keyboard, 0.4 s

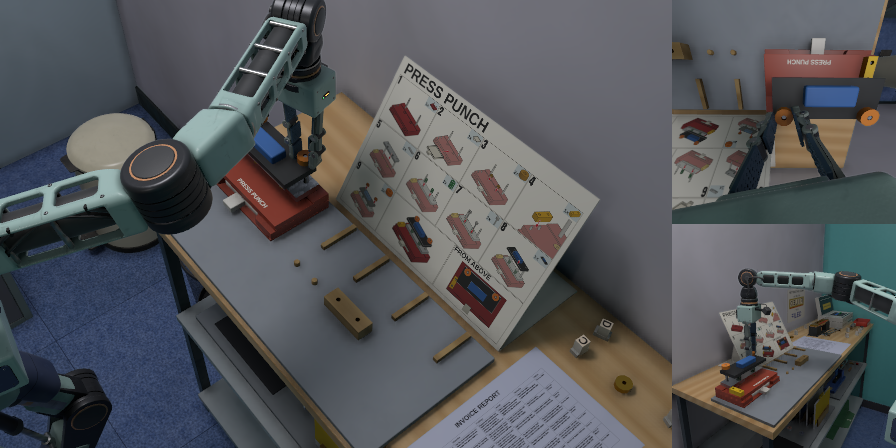R -56 979 991, 0 100 1, -81 0 59, 29. Base. Camera 1117, 0 76 64, 100 0 0

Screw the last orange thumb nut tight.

> e49 x3
